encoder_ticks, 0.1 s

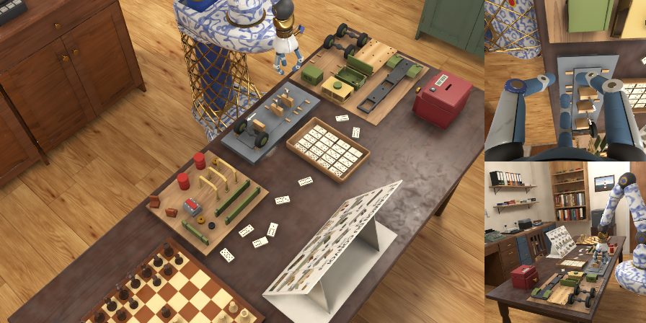R joints 28 14 7 142 -2 19 14, 344 -105 116, 8 -1 -100, 84 -54 8, 38, tips 0 -27 146, 24 14 146, -23 14 146. Torso joints 529. Base. Camera 1174 -1209 1398, -42 42 -80, 76 65 -6
2364,2206,2129,3664,2022,2269,2206,38,0,-27,146,24,14,146,-23,14,146,529,0,0,2048

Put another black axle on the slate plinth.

2214,2191,2132,3687,2003,2277,2372,38,0,-27,146,24,14,146,-24,14,146,529,0,0,2048
